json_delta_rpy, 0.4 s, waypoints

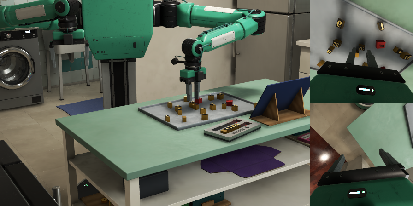R 574 -199 1100, 0 0 -100, 0 100 0, 110. L 459 284 910, 0 0 -100, -58 82 0, 34. Base. Camera 2295 -88 1450, -95 11 -29, 12 99 -2

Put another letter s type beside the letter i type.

{"right": {"position": {"x": 0.1, "y": 0.0, "z": 0.0}}, "left": {"position": {"x": 0.4, "y": 0.2, "z": -20.2}, "rotation": {"roll": 0.1, "pitch": 0.1, "yaw": 0.0}}, "base": {"forward": 0.0, "left": 0.1, "turn_left": 0.0}}
